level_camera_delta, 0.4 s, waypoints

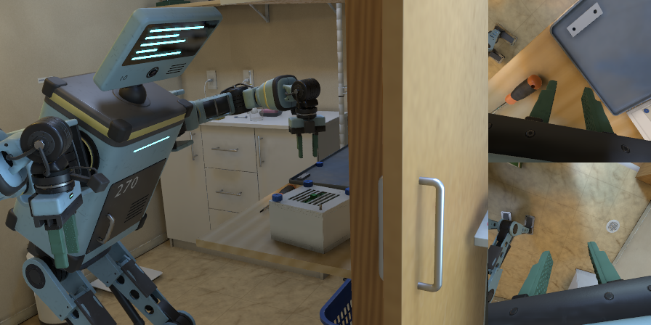R -341 370 851, 0 100 0, 0 0 -100, 50. L 178 424 1654, -1 100 0, 99 1 12, 36. Base. Camera 542, -2 26 97, 100 7 0

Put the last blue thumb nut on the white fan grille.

R500500501501499500500 L533521606501443499500 B500500500
